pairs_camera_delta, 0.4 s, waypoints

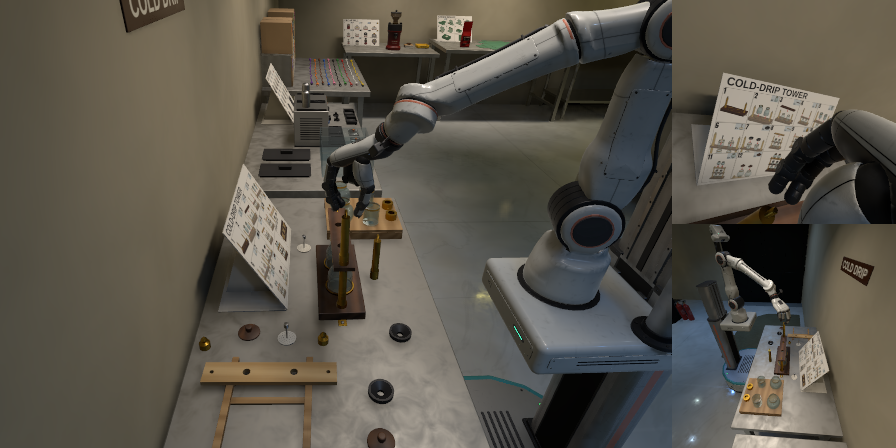R 29 -44 1008, -4 85 53, -79 -35 50, 36, tips 21 38 177, 33 95 178, 9 96 178, -14 57 93, -31 56 84. Base. Camera 840, 3 -85 -53

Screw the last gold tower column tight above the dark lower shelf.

position x=+20 y=-26 z=+19 rotation rx=+0.2 ry=-7.9 rz=-5.4 grip=-1 thumb thumb_x=+1 thumb_y=+1 thumb_z=+0 index index_x=+0 index_y=+0 index_z=+0 middle middle_x=+0 middle_y=-1 middle_z=+0 ring ring_x=+0 ring_y=+0 ring_z=+0 little little_x=+0 little_y=+0 little_z=+0
